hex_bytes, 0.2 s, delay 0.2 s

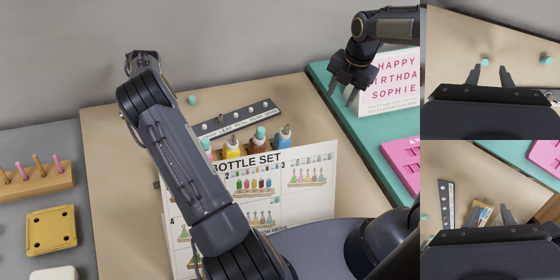R 389 719 742, 0 100 0, 73 0 -68, 47. L -154 872 821, -11 97 23, 90 -1 44, 43. Base. Camera 951, 4 78 63, 100 -5 0

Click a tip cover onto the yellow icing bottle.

80080080080080080092E7F57F38538008008009B7800800800
